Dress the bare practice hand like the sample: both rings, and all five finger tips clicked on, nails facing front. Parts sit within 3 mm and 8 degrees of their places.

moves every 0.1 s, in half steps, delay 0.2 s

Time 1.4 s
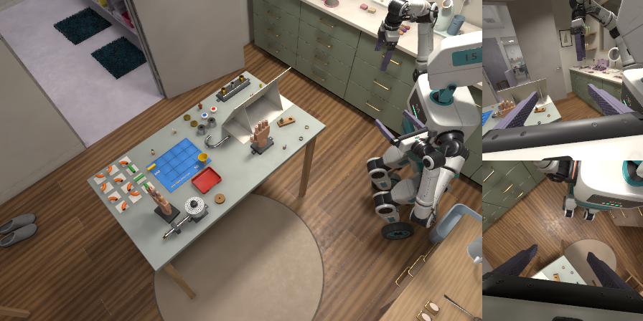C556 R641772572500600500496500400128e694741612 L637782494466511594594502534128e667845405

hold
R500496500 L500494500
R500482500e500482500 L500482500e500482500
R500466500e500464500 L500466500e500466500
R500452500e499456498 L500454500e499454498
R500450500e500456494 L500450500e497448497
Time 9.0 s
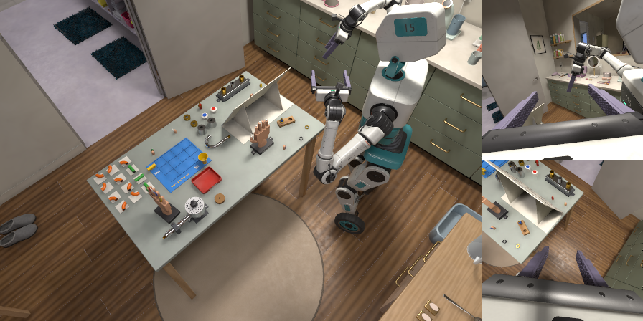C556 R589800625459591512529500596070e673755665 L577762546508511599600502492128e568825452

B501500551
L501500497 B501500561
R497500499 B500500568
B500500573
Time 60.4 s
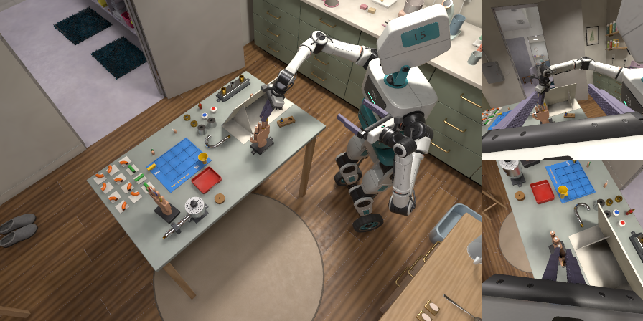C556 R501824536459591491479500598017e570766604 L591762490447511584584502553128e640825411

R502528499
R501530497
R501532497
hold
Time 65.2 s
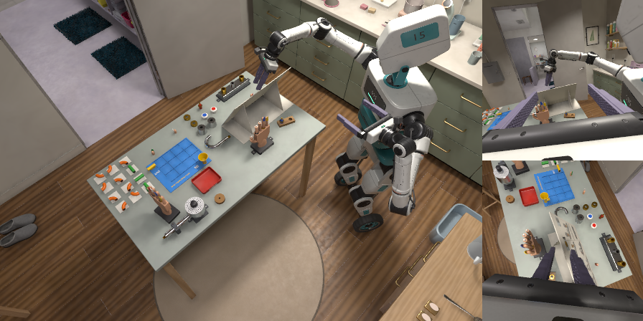C556 R495800573461591488473501596039e578761624 L591762490447511584585502553128e640825411

R481512622
R481520622501496502500
R481530618500494500500
R482546607
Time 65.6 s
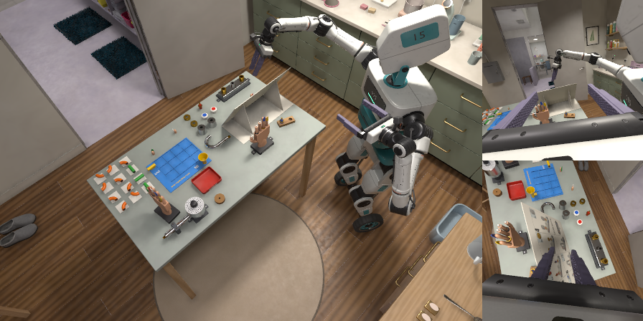C556 R490801600462592487469501595042e582764635 L591762490447511584584502553128e640825411

R484562591501496502500
R490586565
R495604538
R497618516502500499500
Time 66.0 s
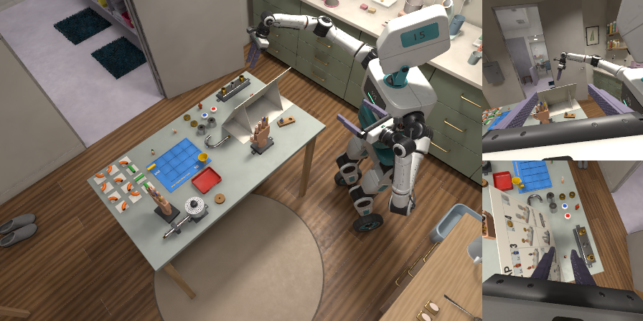C556 R487811623462591485466501594042e584771641 L590762490447511584584502553128e640825411

R499622503
R500618500
R502610499e503534509
R502590499
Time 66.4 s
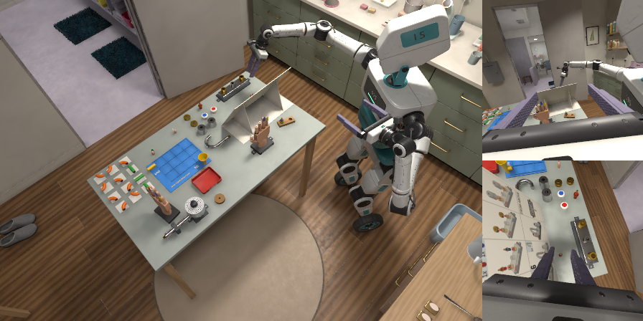C556 R486835628462592486465500594042e586781646 L591762490447511584584502553128e640825411

R500568500
R499550498
R499540498
R500534500
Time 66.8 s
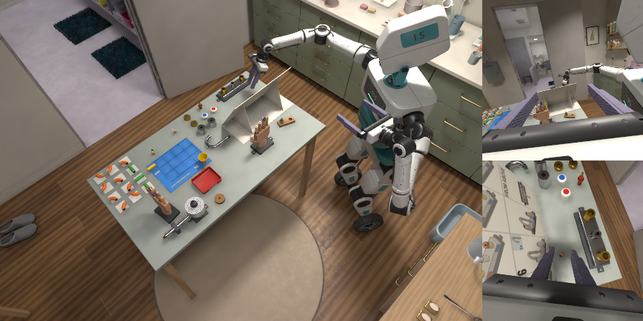C556 R486856628462591486465500594042e586788647 L590762490447511584584502553128e640825411

R500532500
R500524500
R500516500
hold
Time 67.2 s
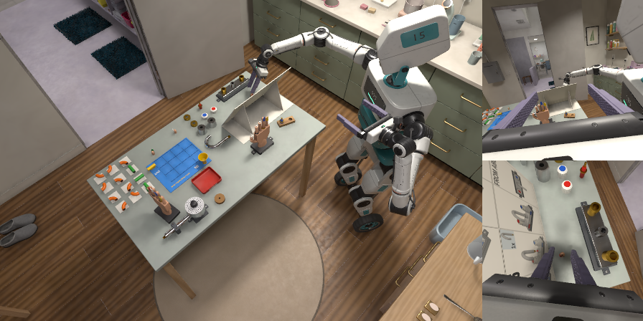C556 R486864628462591486465500594042e585791647 L591762490447511584584502553128e640825411

hold
hold
R498516501500500500496
R499532503500498500488
